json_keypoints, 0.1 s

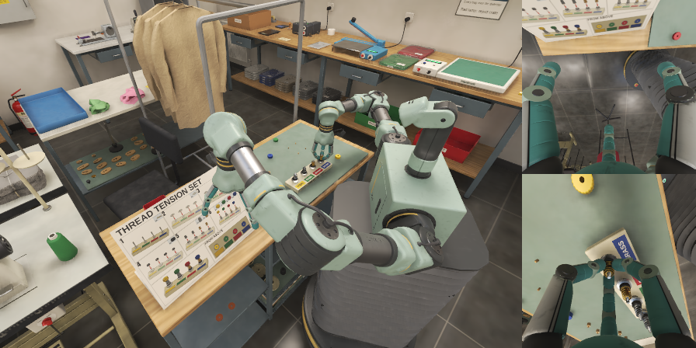R 289 -396 874, 0 0 -100, 4 100 0, 13, tips 0 -14 146, 12 7 146, -13 7 146. L 503 214 1125, 0 0 -100, -9 -100 0, 142, tips 0 82 147, 71 -41 147, -71 -41 147. Base. Camera 306 666 1664, 20 -73 -66, -97 -24 -3
{"right": {"points": [288.8, -395.7, 994.2, 288.2, -412.0, 874.1, 289.4, -379.2, 874.2], "thumb": [0.0, -14.3, 146.0], "index": [12.3, 6.7, 146.2], "middle": [-13.1, 7.2, 146.2]}, "left": {"points": [503.0, 213.8, 1245.0, 495.3, 133.1, 1125.0, 510.3, 294.5, 1125.1], "thumb": [0.0, 82.0, 146.6], "index": [71.1, -41.0, 146.5], "middle": [-71.1, -41.0, 146.5]}, "base": [0.0, 0.0, 0.000]}

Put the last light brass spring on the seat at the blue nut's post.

{"right": {"points": [288.3, -396.3, 993.2, 287.8, -413.9, 873.1, 288.6, -378.3, 873.2], "thumb": [0.0, -16.3, 146.0], "index": [14.3, 7.7, 146.2], "middle": [-15.1, 8.2, 146.2]}}
